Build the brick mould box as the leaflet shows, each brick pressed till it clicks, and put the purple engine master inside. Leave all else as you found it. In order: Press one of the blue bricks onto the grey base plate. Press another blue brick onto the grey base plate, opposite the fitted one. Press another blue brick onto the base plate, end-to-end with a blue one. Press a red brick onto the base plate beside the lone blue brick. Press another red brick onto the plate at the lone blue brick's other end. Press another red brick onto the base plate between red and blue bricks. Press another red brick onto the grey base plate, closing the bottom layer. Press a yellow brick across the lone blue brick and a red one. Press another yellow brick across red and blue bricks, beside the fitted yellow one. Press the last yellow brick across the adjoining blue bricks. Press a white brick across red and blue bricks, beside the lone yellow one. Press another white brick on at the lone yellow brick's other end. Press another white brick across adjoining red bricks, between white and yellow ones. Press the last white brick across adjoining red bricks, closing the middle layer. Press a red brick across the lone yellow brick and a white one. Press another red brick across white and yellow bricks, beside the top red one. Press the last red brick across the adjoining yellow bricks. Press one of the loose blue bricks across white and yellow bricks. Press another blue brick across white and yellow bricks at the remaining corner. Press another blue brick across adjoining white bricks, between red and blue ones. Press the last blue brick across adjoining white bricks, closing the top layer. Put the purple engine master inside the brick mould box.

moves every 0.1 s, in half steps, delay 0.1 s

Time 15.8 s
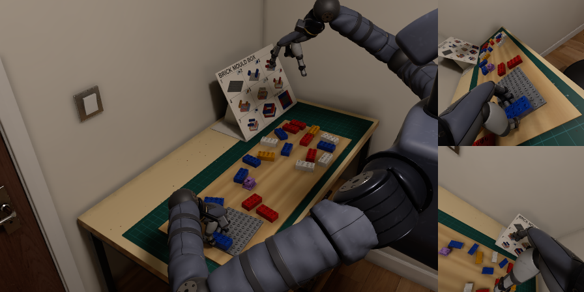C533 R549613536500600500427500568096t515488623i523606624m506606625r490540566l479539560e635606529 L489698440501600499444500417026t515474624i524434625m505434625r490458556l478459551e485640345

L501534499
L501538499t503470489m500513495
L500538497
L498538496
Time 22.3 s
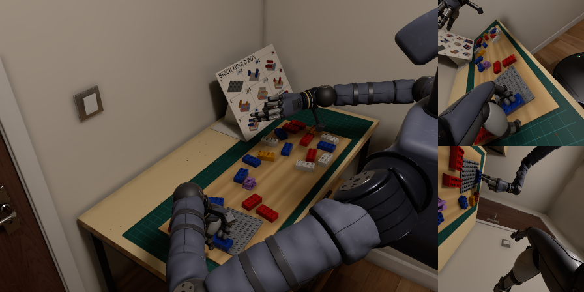C533 R529653529414541532451456425096t515488623i523606624m506606625r490540566l479539560e658629521 L490692432494599490446488417040t515481624i523426625m506426625r490460566l479461559e484634340

R525566520418534478500
R525562517425532479500
R525556514432530483500
R525550511443528486500
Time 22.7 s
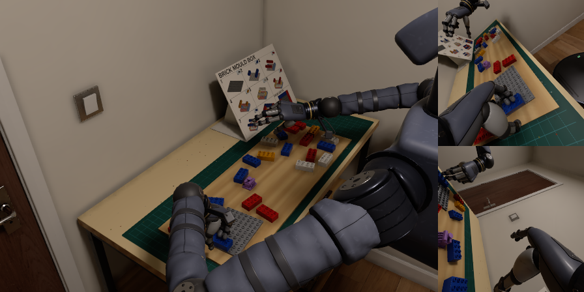C533 R534667532428566520431435467096t515488623i523606624m506606625r490540566l479539560e661631519 L490692432494599490446488417040t515481624i523426625m506426625r490460566l479461559e484634340

R522542509452524487500
R519536506461518490500
R513526503470514492500
R509520502478512494500
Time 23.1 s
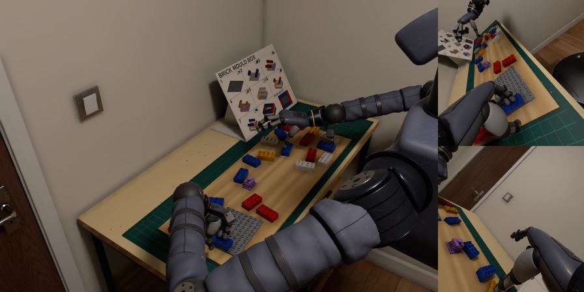C533 R540677533437577505423437505096t515488623i523606624m506606625r490540566l479539560e663631518 L490692432494599490446488417040t515481624i523426625m506426625r490460566l479461559e484634340

R507510501489506498500
hold
hold
hold
